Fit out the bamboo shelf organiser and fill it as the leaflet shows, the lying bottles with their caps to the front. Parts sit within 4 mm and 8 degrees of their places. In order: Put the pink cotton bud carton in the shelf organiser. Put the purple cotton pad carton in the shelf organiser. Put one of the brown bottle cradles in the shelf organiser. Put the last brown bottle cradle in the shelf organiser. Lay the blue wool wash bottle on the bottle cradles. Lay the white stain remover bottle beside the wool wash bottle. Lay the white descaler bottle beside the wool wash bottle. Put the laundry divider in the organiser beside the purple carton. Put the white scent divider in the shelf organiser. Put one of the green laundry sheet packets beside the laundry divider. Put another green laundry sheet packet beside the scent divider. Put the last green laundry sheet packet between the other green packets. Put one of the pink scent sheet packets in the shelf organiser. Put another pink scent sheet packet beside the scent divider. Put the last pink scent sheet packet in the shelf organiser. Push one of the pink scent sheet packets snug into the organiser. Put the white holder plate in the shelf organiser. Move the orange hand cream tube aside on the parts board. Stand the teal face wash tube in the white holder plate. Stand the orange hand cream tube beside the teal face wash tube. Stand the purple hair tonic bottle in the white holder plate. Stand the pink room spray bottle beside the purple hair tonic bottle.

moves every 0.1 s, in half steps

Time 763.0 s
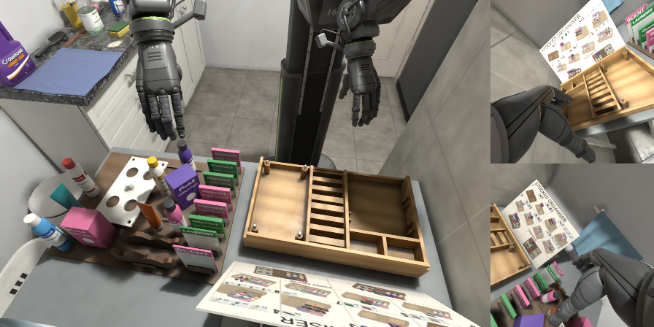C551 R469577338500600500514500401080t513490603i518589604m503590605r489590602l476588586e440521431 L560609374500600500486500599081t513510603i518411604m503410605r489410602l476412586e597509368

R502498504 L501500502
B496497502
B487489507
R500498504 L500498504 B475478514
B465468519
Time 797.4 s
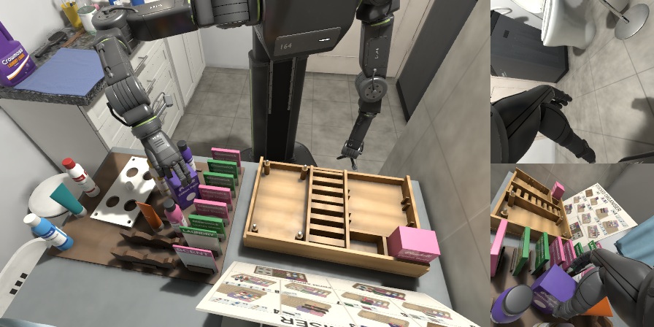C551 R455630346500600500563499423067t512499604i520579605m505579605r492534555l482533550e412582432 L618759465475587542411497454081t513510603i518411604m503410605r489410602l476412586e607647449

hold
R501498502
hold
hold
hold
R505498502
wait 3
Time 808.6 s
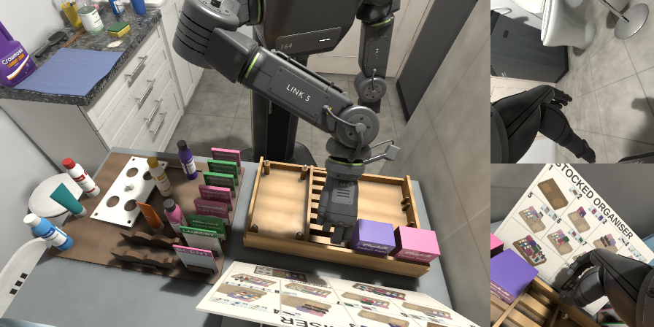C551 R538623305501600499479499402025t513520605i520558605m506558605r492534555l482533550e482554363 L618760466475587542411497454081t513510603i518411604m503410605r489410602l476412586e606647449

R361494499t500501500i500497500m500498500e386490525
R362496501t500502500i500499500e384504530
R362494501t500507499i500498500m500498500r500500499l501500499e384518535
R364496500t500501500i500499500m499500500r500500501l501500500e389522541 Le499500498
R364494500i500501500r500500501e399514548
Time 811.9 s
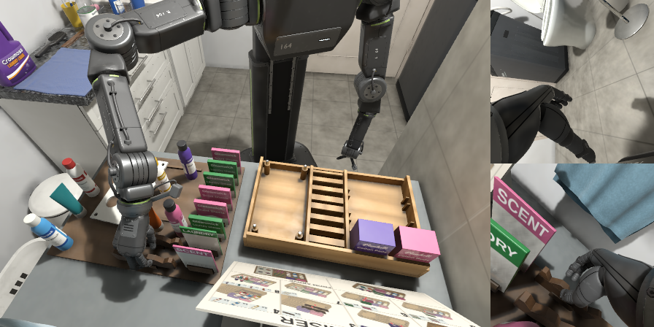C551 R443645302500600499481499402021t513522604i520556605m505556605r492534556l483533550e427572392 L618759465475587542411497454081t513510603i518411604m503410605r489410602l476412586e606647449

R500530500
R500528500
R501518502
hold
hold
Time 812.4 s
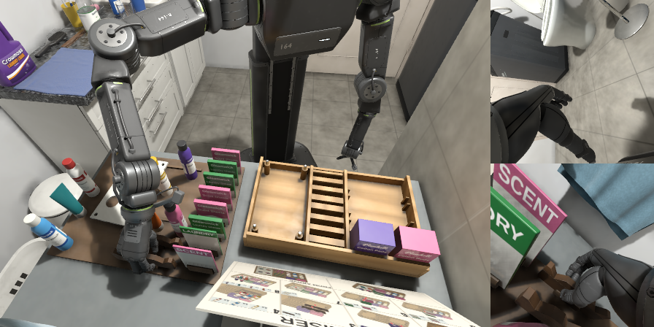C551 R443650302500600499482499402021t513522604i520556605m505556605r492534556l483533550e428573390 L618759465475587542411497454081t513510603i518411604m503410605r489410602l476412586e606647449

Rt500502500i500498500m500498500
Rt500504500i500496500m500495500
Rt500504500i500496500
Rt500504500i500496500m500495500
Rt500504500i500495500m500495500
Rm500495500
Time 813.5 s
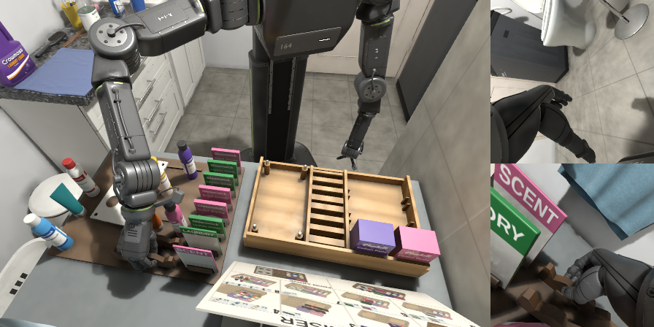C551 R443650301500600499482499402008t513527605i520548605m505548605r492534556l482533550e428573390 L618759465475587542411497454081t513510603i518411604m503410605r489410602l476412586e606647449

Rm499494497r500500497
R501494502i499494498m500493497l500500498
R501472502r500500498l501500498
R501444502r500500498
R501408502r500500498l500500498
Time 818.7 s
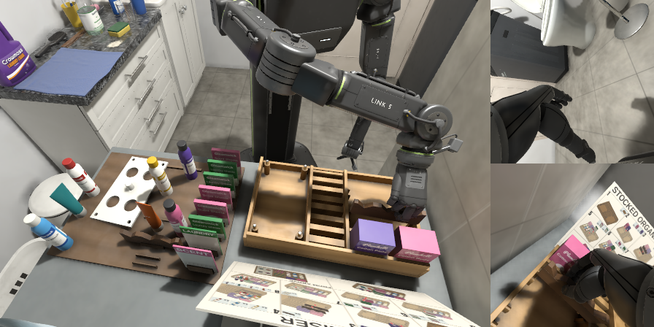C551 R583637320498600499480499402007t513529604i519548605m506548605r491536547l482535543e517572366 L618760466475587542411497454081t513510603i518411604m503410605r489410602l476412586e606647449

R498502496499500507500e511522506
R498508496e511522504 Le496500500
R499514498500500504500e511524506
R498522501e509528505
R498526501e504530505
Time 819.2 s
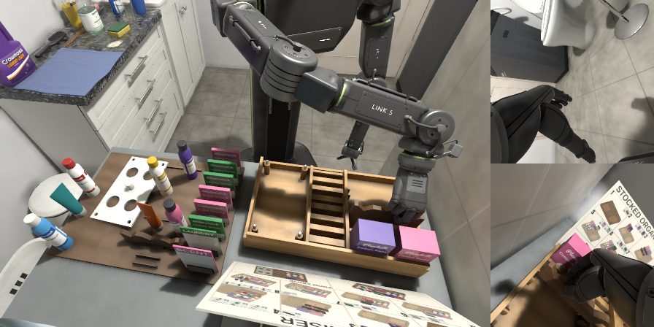C551 R583640320494600499480498402007t513529604i519548605m506548605r491536547l482535543e519577367 L618760465475587542411497454081t513510603i518411604m503410605r489410602l476412586e606647449

R499528503e504530505
R496526502e502528504
R496524502e503524503
Rt500512496m499495498
hold
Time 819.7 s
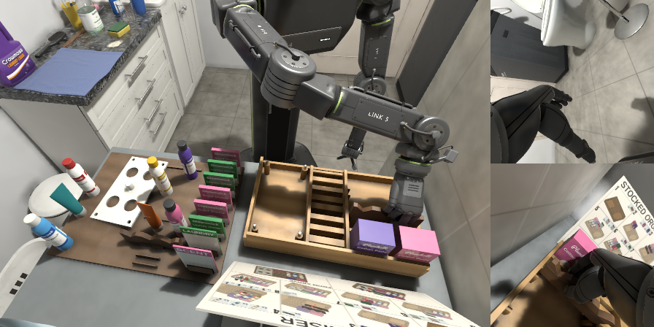C551 R583643319494600499480498402006t514528604i519548605m505547605r491536547l482535543e520581368 L618760466475587542411497454081t513510603i518411604m503410605r489410602l476412586e605647450

hold
R496492502
R496478502
R496472502
R498472501
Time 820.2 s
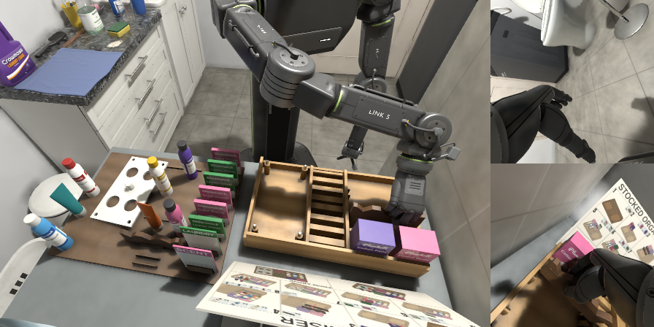C551 R583641319495600499480498402007t513528604i519548605m505548605r491536547l482535543e519580367 L618760465475587542411497454081t513510603i518411604m503410605r489410602l476412586e606647449

R497480503t499512496i500494498
hold
hold
R498498501
hold
hold
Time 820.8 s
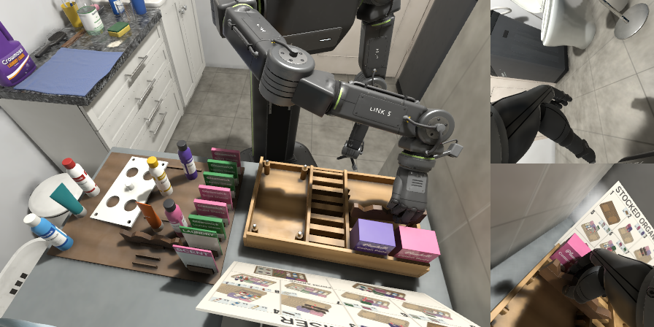C551 R583639319495600499480498402007t512529604i520548605m505548605r491536547l482535543e519579367 L618760465475587542411497454081t513510603i518411604m503410605r489410602l476412586e606647450

R498500501499500503500
R498500501498502505500e516492506
R500502500499502507500e524490509
R500500500498502505500
R501502502499502507500
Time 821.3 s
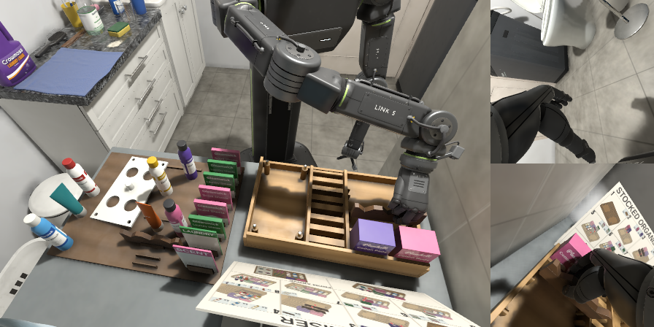C551 R583639319491600498479497402007t512529604i520548605m505548605r491536547l482535543e521578368 L618760466475587542411497454081t513510603i518411604m503410605r489410602l476412586e606647449

R499502503498502505500
R499508503498502505500
R499516503
R498522501
R498526501
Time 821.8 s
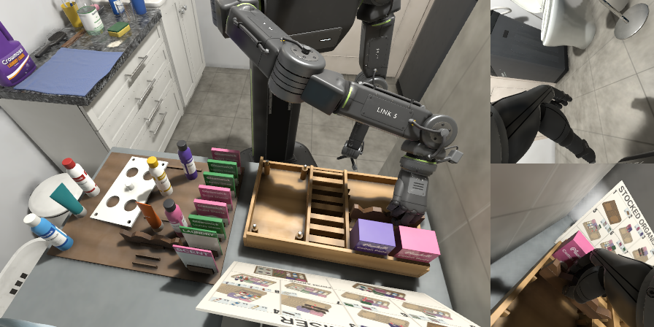C551 R583643319488599498478495402007t512529604i520548605m505548605r491536547l482535543e524579370 L618760466475587542411497454081t513510603i518411604m503410605r489410602l476412586e606647449

R498528501
R498526501
R497518503e502522504
hold
hold
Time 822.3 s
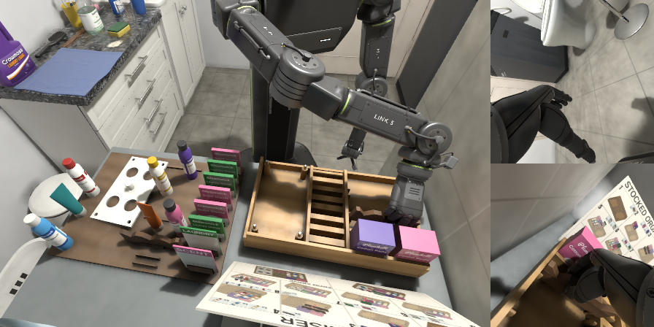C551 R583647319488599498479495402007t512529604i520548605m505548605r491536547l482535543e525583371 L618760466475587542411497454081t513510603i518411604m503410605r489410602l476412586e607647449

hold
hold
R496486502
R496472502e500478496
R496460502e498464495
R498454501e503458497
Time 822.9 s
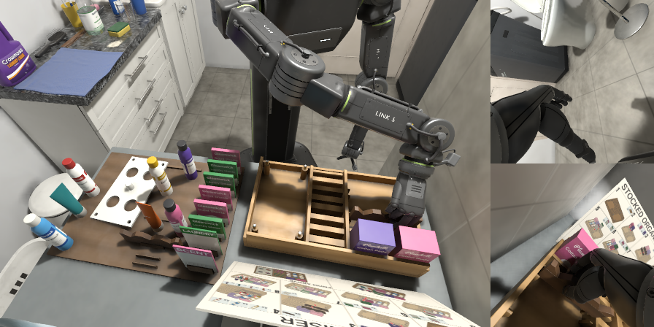C551 R583643319488599497478495402007t512529604i520548605m505548605r491536547l482535543e524580370 L618760465475587542411497454081t513510603i518411604m503410605r489410602l476412586e606647449

R498456501e504462498 Le497500499
R499464503e502468499
R499476503
Rt502511496i498494497m500493497
hold
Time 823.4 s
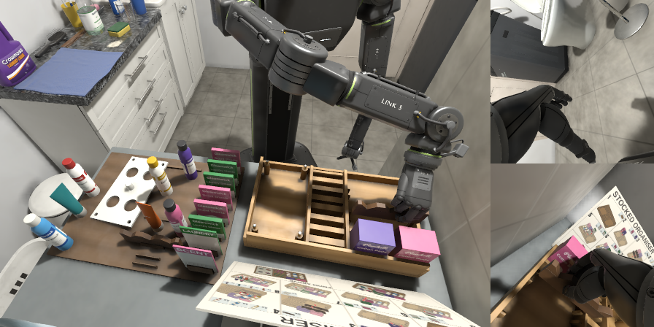C551 R583637319488599497478495402007t512528604i520548605m505548605r491536547l482535543e524574369 L618760465475587542411497454081t513510603i518411604m503410605r489410602l476412586e606647449

R496498502
hold
hold
R496504502
R496510502
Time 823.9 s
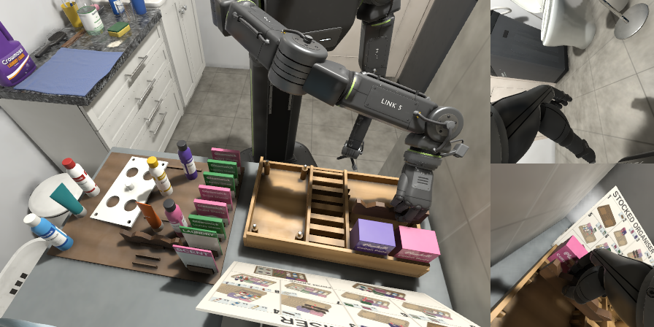C551 R583637319488599498479495402007t513528604i519548605m505548605r491536547l482535543e524574369 L618760466475587542411497454081t513510603i518411604m503410605r489410602l476412586e606647449

R496516502
R499518503502498499500e503522501
R499520503e496528502
R499522503e499530503
R496524502e503528503
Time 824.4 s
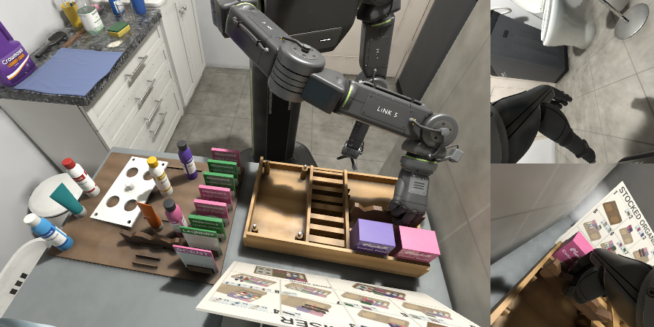C551 R583642319488599498479496402007t513528604i519548605m505548605r491536547l482535543e524579369 L618760466475587542411497454081t513510603i518411604m503410605r489410602l476412586e606647449

R496524502e502528504
R496524502e500528504
R496522502
R498516501t500512496i499495498
hold
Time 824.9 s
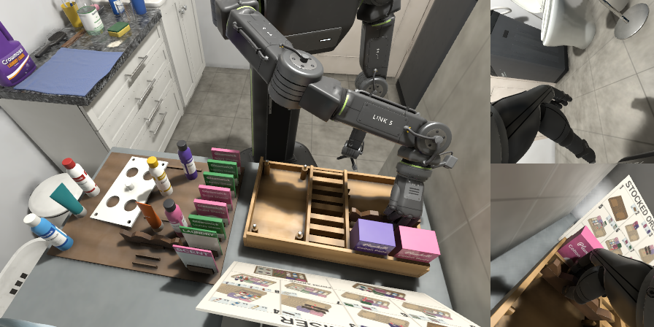C551 R583647319488599499479496402007t512528604i519547605m505548605r491536547l482535543e524584370 L618760466475587542411497454081t513510603i518411604m503410605r489410602l476412586e607647449

hold
hold
R497510503496500500500
R499520503493500499500e502522505
R499524503494500501500e503528507 Le496500500
R498520501496500500500e503526507
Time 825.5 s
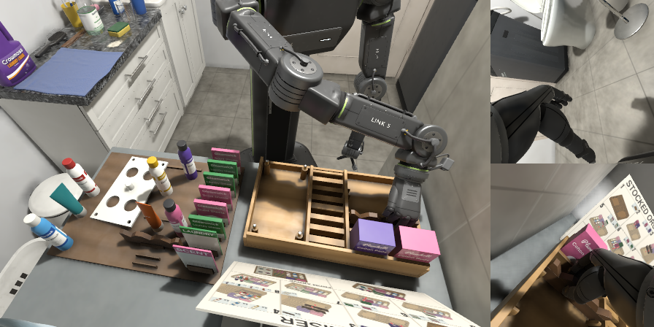C551 R583650319488599496479493402007t512528604i519548605m505548605r491536547l482535543e524586371 L618760465475587542411497454081t513510603i518411604m503410605r489410602l476412586e605647449

Re500516504
Rt501509498i500496499m500495498
Rt500503499i500499499m500498499
Rt500499500i500501500m500501500
Rt500499500i500501500
Rt500498500i500502500m500502500
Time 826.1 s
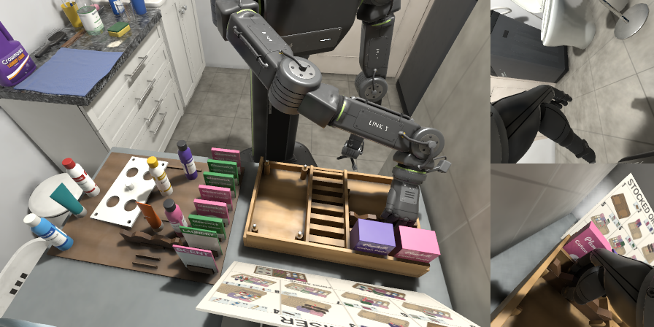C551 R583651319488599495479493402010t512526604i519549605m505549605r491536547l482535543e524588371 L618760465475587542411497454081t513510603i518411604m503410605r489410602l476412586e606647449

Rt500498500i500503500m500503500
Rt500498500m500503500
Ri500502500m500503500r500500501l500500501
R497494503i500502501m500503500l501498502
R497474503497500499500t501500500i500502501m500503500r500498505l501498503e497476493
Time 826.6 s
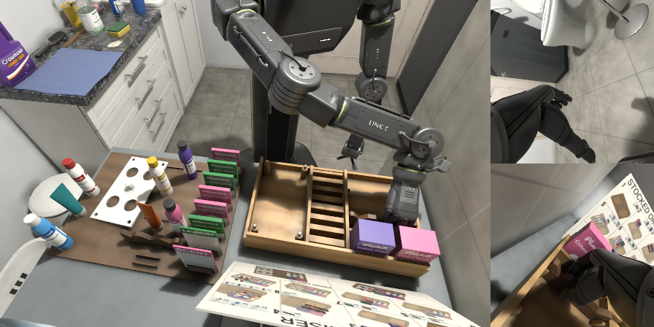C551 R583651319488599495479492402016t512524604i519553605m505553605r491536548l482534544e524588371 L618760465475587542411497454081t513510603i518411604m503410605r489410602l476412586e606647449

R495446502495500498500e489448485
R486414502486500489500l500499502e463414471 Le497500499
R467392504478500481500t500498500i501503500m500502500r500501503e435392463
R435392503479500479500r500500502l500500501e409378464
R404406502487500482500l501500501e394376473
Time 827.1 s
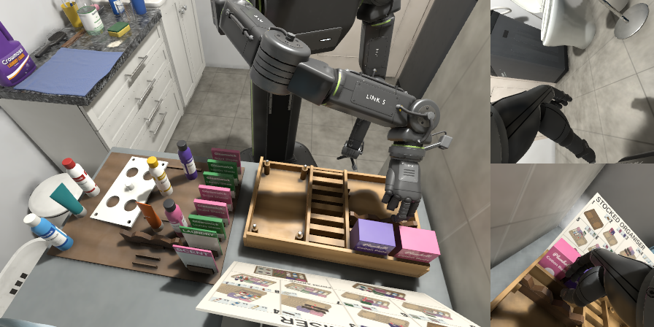C551 R577632319499598483479483404020t512523604i520556606m505556605r491534554l482533547e514571365 L618760466475587542411497454081t513510603i518411604m503410605r489410602l476412586e606647449

R378434498503500488500i500501500r500500502l501500501e380398482
R365456497515500493500l500500501e374416493 Le500500500
R358472496520500495500r500500501l500500502e374434502
R357478494519498498500e371450510
R357480494519498498500e367468516
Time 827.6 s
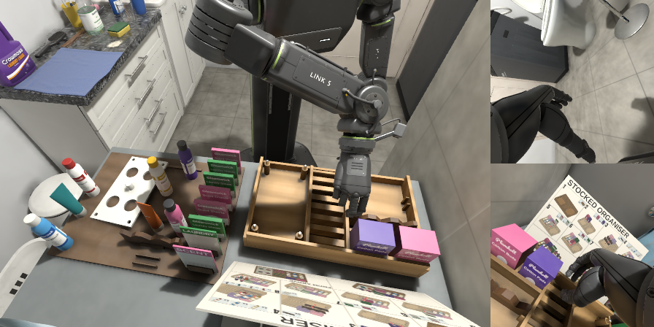C551 R549624318504600491479492403021t512522604i520556606m505556605r491534555l482532549e488552363 L618760465475587542411497454081t513510603i518411604m503410605r489410602l476412586e606647449

R358480496519498498500e361488523
R355480495518500496500
R355480495516500497500
R355480495516498497500
R358482496517498499500e386504554
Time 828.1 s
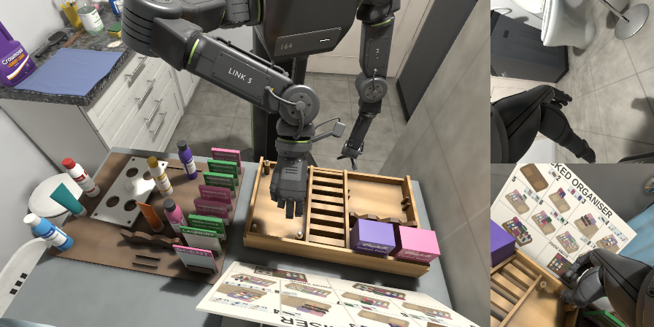C551 R519620317506600503480505402021t512522604i520556606m505556605r491534555l482532549e459551370 L618760465475587542411497454081t513510603i518411604m503410605r489410602l476412586e607647449

R360482495517498499500e398506557
R360482495517498499500e408510559
R360482495516498497500e413526559
R360480495516500497500e420536560 Le504500498
R360480495516500497500e432534557
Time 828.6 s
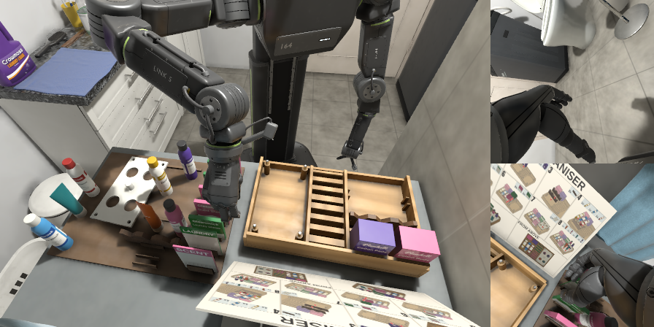C551 R489616315508598516481517403021t512522604i520556606m505556605r491534555l482532549e437555383 L618759465475587542411497454081t513510603i518411604m503410605r489410602l476412586e605647449

R360482495517498499500
R360484495519498498500
R362488496519498498500
R364506496517498499500
R371528497
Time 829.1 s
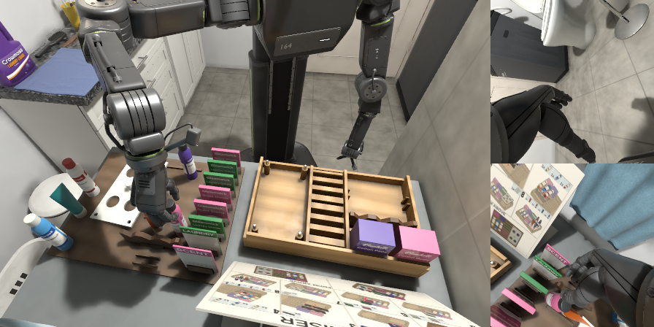C551 R459615314510595529483530406021t512522604i520556606m505556605r491534555l482532549e428561392 L618759465475587542411497454081t513510603i518411604m503410605r489410602l476412586e606647449

R390564499500498504500e479526522
R418592502486500508500e477534528 Le496500502
R450614505478500510500e480540524
R474618505476500511500
R494602505479500507500
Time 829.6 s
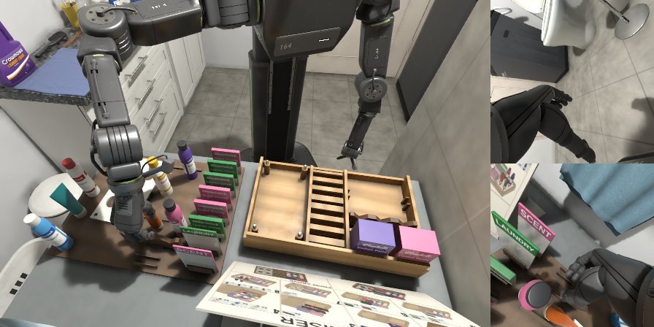C551 R444636313505598520482520404021t512522604i520556606m505556605r491534555l482532549e423568397 L618759466475587542412497454081t513510603i518411604m503410605r489410602l476412586e607647449

R502578504485500505500
R505546502
R503520503
hold
hold
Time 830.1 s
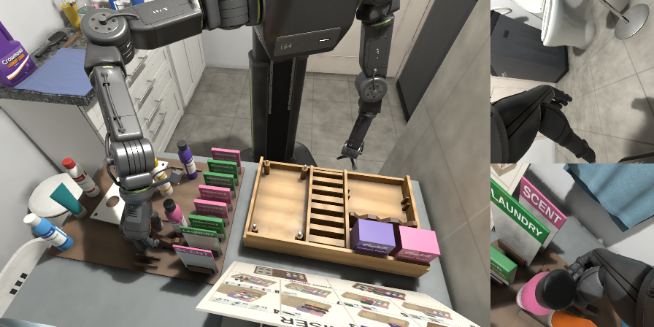C551 R444644313504599514482515403021t512522604i520556606m505556605r491534555l482532549e423571397 L618759465475587542411497454081t513510603i518411604m503410605r489410602l476412586e607647449

hold
hold
hold
R503496503
R505496502
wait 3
R503512501501500502500
